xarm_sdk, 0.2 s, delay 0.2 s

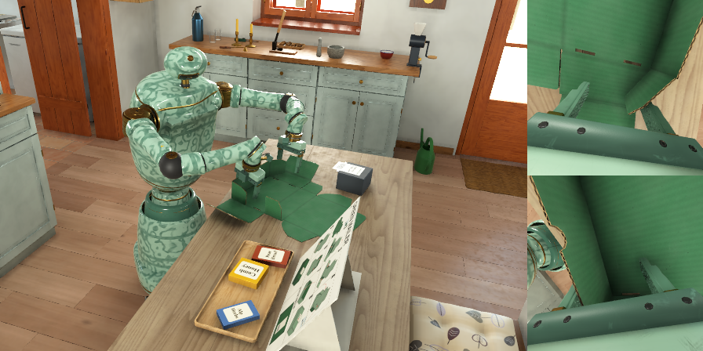R 513 -61 25, -24 14 -96, 97 0 -24, 77. L 548 169 50, -2 -13 -99, -100 1 2, 81. Base. Camera 1443 -1240 893, -52 71 -47, 80 60 4
right.set_servo_cartesian([513.3, -61.0, 25.3, -165.9, -7.6, 88.0])
right.set_gripper_position(592)
left.set_servo_cartesian([547.5, 169.5, 49.8, 178.7, -7.7, -90.5])
left.set_gripper_position(625)
base.move(0.0, 0.0, 0.0)

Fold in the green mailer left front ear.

right.set_servo_cartesian([513.7, -61.1, 9.3, -163.6, -7.7, 87.9])
right.set_gripper_position(618)
left.set_servo_cartesian([584.6, 129.0, 47.7, 179.0, -7.3, -90.5])
